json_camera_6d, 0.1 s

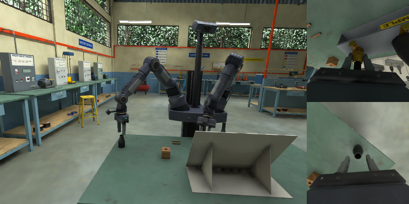R -209 196 1082, -3 98 19, -63 -17 76, 50. L 323 224 1059, -29 93 -24, 85 13 -51, 34. Base. Camera 515, 3 -98 -19
{"right": {"position": [-0.209, 0.196, 1.082], "rotation": [-0.779, 0.097, -0.619, -0.626, -0.168, 0.762], "gripper": 0.050}, "left": {"position": [0.323, 0.224, 1.059], "rotation": [0.442, 0.347, 0.827, 0.850, 0.132, -0.510], "gripper": 0.034}, "base": [0.000, 0.000, 0.000]}

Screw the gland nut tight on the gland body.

{"right": {"position": [-0.209, 0.196, 1.082], "rotation": [-0.779, 0.096, -0.619, -0.626, -0.168, 0.762], "gripper": 0.050}, "left": {"position": [0.322, 0.224, 1.060], "rotation": [0.439, 0.345, 0.829, 0.853, 0.130, -0.506], "gripper": 0.046}, "base": [0.000, 0.000, 0.000]}
